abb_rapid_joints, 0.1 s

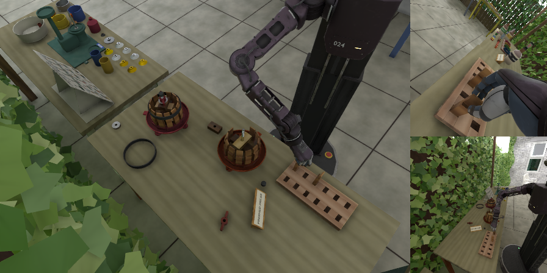R joints 64 36 -107 98 58 -26 5, 420 -16 106, 0 0 -100, 34 94 0, 16, tips 12 25 105, 20 54 105, 5 54 105, -8 34 55, -18 32 49. Torso joints 808. Base. Camera 1018 -85 1082, -47 -28 -83, -42 91 -7
MoveAbsJ [64.1,35.5,-107.1,97.9,58.4,-26.1,4.8], vmax, fine, tool0;
g_MoveTo 16.4;
Set_thumb [12.4,24.9,104.6];
Set_index [20.0,53.5,105.2];
Set_middle [5.2,54.3,105.3];
Set_ring [-8.0,33.5,55.0];
Set_little [-17.7,32.3,49.4];
Set_torso [808.1];
Set_base [0.0,0.0,0.0];

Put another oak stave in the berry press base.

MoveAbsJ [64.4,34.9,-108.4,97.3,57.7,-25.1,5.8], vmax, fine, tool0;
g_MoveTo 10.6;
Set_thumb [12.4,29.9,104.6];
Set_index [20.0,49.5,105.2];
Set_middle [5.2,49.3,105.3];
Set_ring [-8.0,33.5,54.3];
Set_little [-17.4,32.3,49.2];
